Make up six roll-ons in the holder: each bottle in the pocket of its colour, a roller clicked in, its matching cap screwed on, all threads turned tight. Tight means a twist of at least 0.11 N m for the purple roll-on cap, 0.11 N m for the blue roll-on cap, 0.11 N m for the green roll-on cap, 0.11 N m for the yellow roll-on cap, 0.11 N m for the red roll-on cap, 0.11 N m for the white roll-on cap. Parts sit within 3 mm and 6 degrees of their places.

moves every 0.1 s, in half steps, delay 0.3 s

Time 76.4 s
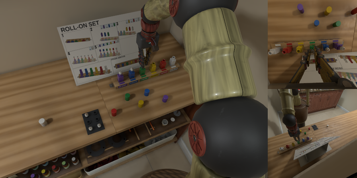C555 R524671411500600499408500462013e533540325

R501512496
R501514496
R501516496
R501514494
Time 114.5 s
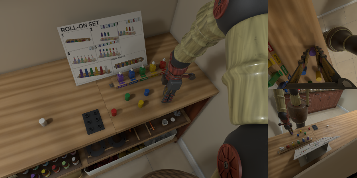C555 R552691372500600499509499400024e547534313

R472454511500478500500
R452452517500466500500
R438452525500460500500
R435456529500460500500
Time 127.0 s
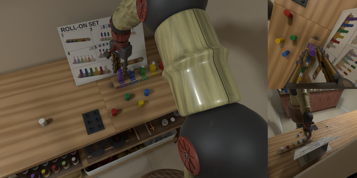C555 R495674398500600499416500555034e518538319

R500496498502386500500
R501496496502386500500
R501496496502386500500
R501496496500386500500
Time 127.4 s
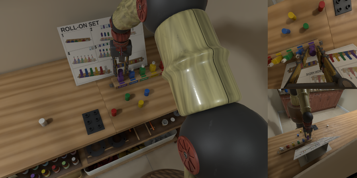C555 R495674399500600499403500477034e518538319

R502496499500388500500
R500496498502388500500
R500496498502386500500
R501496496502386500500
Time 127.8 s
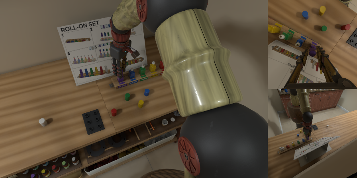C555 R495674398500600499451499413034e518538319

R503496497500386500500
R503496497500386500500
R500496498502388500480
R500496498502398500500
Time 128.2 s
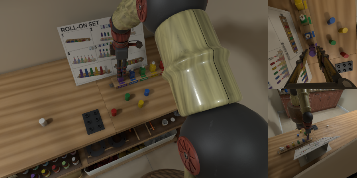C555 R494674398500600499529499404034e518538319

R501496496502414500500
R501496496500448500500
R501496496500486500500
R500496498500530500500
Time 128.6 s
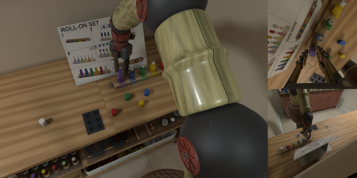C555 R495674398500600499588499453034e518538319

R500496498500566500500
R502496499500594500500
R503496497500608500500
R503496497500614500500
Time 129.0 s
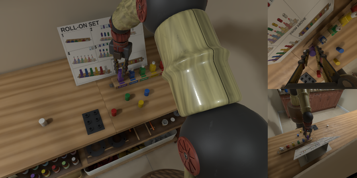C555 R494674398500600499594499466024e518538319

R503496497500614500500
R502496499498614500500
R502496499498614500500
R503496497499614498500
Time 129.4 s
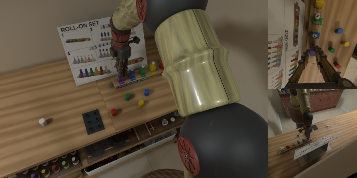C555 R494674398500600499548500412024e518538319

R501496496500612498500
R501496496500612498500
R503496497500614500500
R503496497498614500500
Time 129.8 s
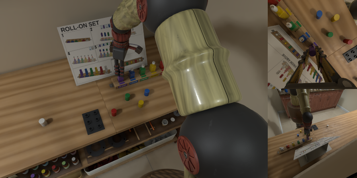C555 R495674398499600499469499405023e518538319

R502496499498614500500
R501496496498614500500
R501496496500614500500
R501496496500614498500
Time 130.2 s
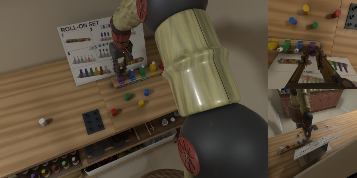C555 R495674398500600499410499457023e518538319

R503496497498614500500
R503496497498614500500
R503496497498616500500
R503496497500616500500
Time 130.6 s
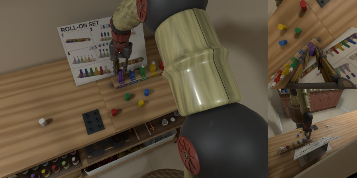C555 R494674398500600500407500536023e518538319

R500498498500614500500
R500498498500604500500
R503498497500590500500
R505498497500558500500
